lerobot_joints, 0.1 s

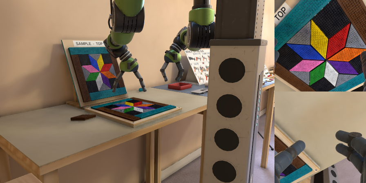R joints 60 -15 113 40 -106 83, 273 -417 123, 0 0 -100, -70 -72 0, 48, tips 0 -33 145, 12 32 147, -12 32 147. L joints -45 27 56 39 -93 75, 403 -198 88, 0 -1 -100, -85 -53 0, 126, tips 0 75 146, 12 -74 146, -12 -75 146. Torso joints 816. Base. Camera -226 751 303, 51 -84 -20, -85 -52 0
{"right_j1.pos": 60.1, "right_j2.pos": -15.0, "right_j3.pos": 112.7, "right_j4.pos": 40.4, "right_j5.pos": -106.1, "right_j6.pos": 82.6, "right_grip.pos": 38, "right_thumb_x.pos": 0.0, "right_thumb_y.pos": -32.9, "right_thumb_z.pos": 145.2, "right_index_x.pos": 11.5, "right_index_y.pos": 32.2, "right_index_z.pos": 146.9, "right_middle_x.pos": -11.5, "right_middle_y.pos": 32.2, "right_middle_z.pos": 146.9, "left_j1.pos": -44.8, "left_j2.pos": 26.7, "left_j3.pos": 56.2, "left_j4.pos": 39.1, "left_j5.pos": -92.7, "left_j6.pos": 74.6, "left_grip.pos": 100, "left_thumb_x.pos": 0.0, "left_thumb_y.pos": 75.2, "left_thumb_z.pos": 145.6, "left_index_x.pos": 11.5, "left_index_y.pos": -74.3, "left_index_z.pos": 146.2, "left_middle_x.pos": -11.5, "left_middle_y.pos": -74.5, "left_middle_z.pos": 146.5, "t1.pos": 815.8, "forward.pos": 0.0, "left.pos": 0.0, "turn_left.pos": 0.0}

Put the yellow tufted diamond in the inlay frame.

{"right_j1.pos": 60.1, "right_j2.pos": -14.9, "right_j3.pos": 112.7, "right_j4.pos": 40.4, "right_j5.pos": -106.1, "right_j6.pos": 82.6, "right_grip.pos": 38, "right_thumb_x.pos": 0.0, "right_thumb_y.pos": -33.4, "right_thumb_z.pos": 145.2, "right_index_x.pos": 11.5, "right_index_y.pos": 31.8, "right_index_z.pos": 146.9, "right_middle_x.pos": -11.5, "right_middle_y.pos": 31.7, "right_middle_z.pos": 146.9, "left_j1.pos": -45.9, "left_j2.pos": 27.2, "left_j3.pos": 65.9, "left_j4.pos": 39.9, "left_j5.pos": -100.0, "left_j6.pos": 82.2, "left_grip.pos": 100, "left_thumb_x.pos": 0.0, "left_thumb_y.pos": 74.9, "left_thumb_z.pos": 144.8, "left_index_x.pos": 11.5, "left_index_y.pos": -75.0, "left_index_z.pos": 146.2, "left_middle_x.pos": -11.5, "left_middle_y.pos": -74.1, "left_middle_z.pos": 146.6, "t1.pos": 815.8, "forward.pos": 0.1, "left.pos": -0.1, "turn_left.pos": 0.0}
